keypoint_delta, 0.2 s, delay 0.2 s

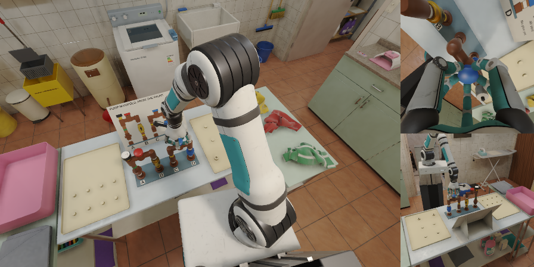R -109 749 468, 0 100 0, 93 0 38, 37, tips 0 -25 145, 25 -7 146, 16 23 145, -15 21 145, -22 -8 145. Base. Camera 977, 0 82 57, 100 0 0

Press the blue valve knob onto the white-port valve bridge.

R500498500514500505487500494t500520489i470509481m483474483r518476483l526510483 B500500500
